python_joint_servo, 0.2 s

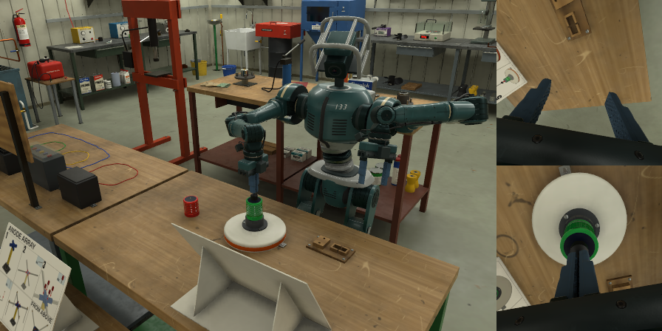R joints 84 11 -72 69 -102 104 147, 541 -44 1088, 0 0 -100, -100 3 0, 3. L joints -22 111 37 127 -84 80 -76, 394 324 1168, 32 9 -94, -78 58 -21, 72. Torso joints 478. Base. Camera 1545 765 1765, -70 -58 -41, -63 78 -3
right.servo_j([1.471, 0.199, -1.251, 1.197, -1.778, 1.811, 2.557])
right.gripper.move(0.003)
left.servo_j([-0.382, 1.936, 0.654, 2.216, -1.460, 1.402, -1.326])
left.gripper.move(0.072)
torso.move(0.478)
base.move(0.000, 0.000, 0.000)

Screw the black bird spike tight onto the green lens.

right.servo_j([1.459, 0.207, -1.238, 1.207, -1.786, 1.805, 2.742])
right.gripper.move(0.000)
left.servo_j([-0.384, 1.939, 0.655, 2.215, -1.458, 1.401, -1.325])
